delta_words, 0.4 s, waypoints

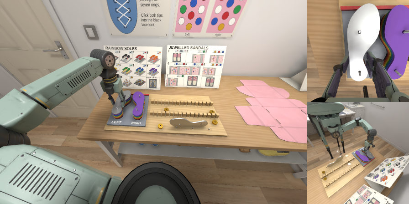R -200 412 410, 0 100 1, 100 0 -7, 47. Base. Head 3 45. Camera 496, 0 71 71, 100 0 0

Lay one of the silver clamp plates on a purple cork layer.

R down 1 tipaway 0 open 15 B500500500
